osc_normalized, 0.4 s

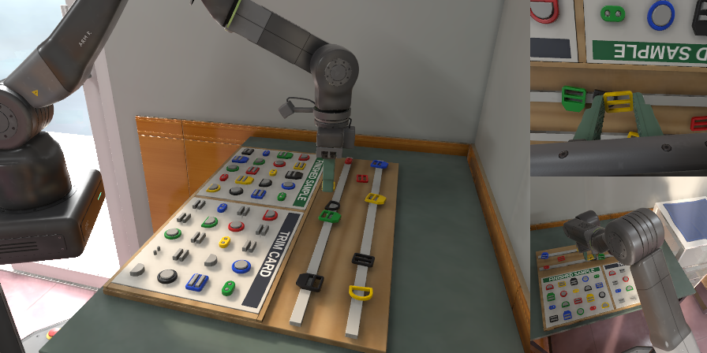R 664 -120 64, 0 0 -100, 32 95 0, 33. Camera 430 -854 439, 13 89 -43, 99 -15 -2

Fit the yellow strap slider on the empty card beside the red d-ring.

[-0.587, -0.347, -0.010, -0.005, 0.009, -0.122, 0.55]
